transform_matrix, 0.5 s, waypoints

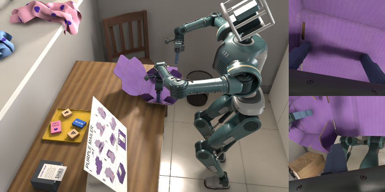R 371 -218 919, 5 64 -77, -5 -77 -64, 0. L 463 18 835, 1 0 -100, -5 -100 0, 104. Base. Camera 374 1310 2009, 11 -73 -68, -99 -12 -2
right matrix: 0.998 -0.048 0.046 0.371 -0.066 -0.766 0.640 -0.218 0.004 -0.641 -0.767 0.919; gripper: 0.000
left matrix: 0.999 -0.054 0.008 0.463 -0.054 -0.999 -0.001 0.018 0.008 0.000 -1.000 0.835; gripper: 0.104
base: 0.000 0.000 0.000

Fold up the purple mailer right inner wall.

right matrix: 0.998 -0.049 0.045 0.360 -0.066 -0.789 0.612 -0.313 0.006 -0.613 -0.790 0.852
left matrix: 0.999 -0.054 -0.002 0.461 -0.054 -0.999 -0.002 0.018 -0.001 0.002 -1.000 0.819
